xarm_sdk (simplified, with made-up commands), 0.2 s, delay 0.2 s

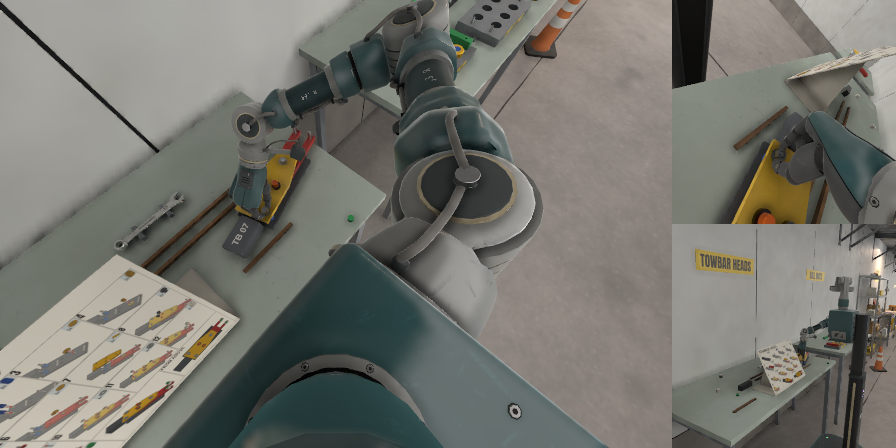R 401 -123 65, 0 -1 -100, -33 94 0, 7, tips 15 32 124, 15 63 125, 7 45 63, -10 41 56, -22 41 51. Base. Head -49 69. Camera 89 -47 639, 24 -27 -93, -76 -65 0
arm.set_servo_cartesian([401.3, -123.4, 65.3, -179.7, -0.4, -160.6])
arm.set_gripper_position(60)
arm.move_thumb(15.4, 32.0, 124.3)
arm.move_index(15.4, 62.7, 124.9)
arm.move_middle(6.7, 44.8, 63.1)
arm.move_ring(-10.1, 41.4, 56.3)
arm.move_little(-21.8, 41.4, 51.2)
base.move(0.0, 0.0, 0.0)
head.move(-49.2, 68.8)

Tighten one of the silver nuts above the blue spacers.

arm.set_servo_cartesian([402.2, -123.3, 65.7, -180.4, -0.4, -111.1])
arm.set_gripper_position(98)
arm.move_thumb(14.4, 28.6, 124.3)
arm.move_index(15.3, 65.4, 125.0)
arm.move_middle(6.6, 44.4, 63.3)
arm.move_ring(-10.3, 41.2, 56.2)
arm.move_little(-21.3, 41.1, 51.5)
base.move(0.1, -0.1, 0.0)
